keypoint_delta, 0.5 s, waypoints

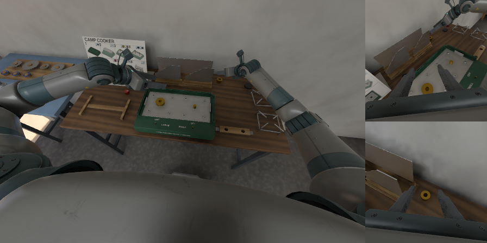R 286 568 714, -17 65 74, 97 0 23, 71. L -119 436 476, 58 64 51, 67 -1 -75, 71. Base. Head 8 60. Camera 691, 0 87 50, 100 0 0

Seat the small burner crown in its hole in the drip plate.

R496597533502499502502498501 L500500500 B500500500
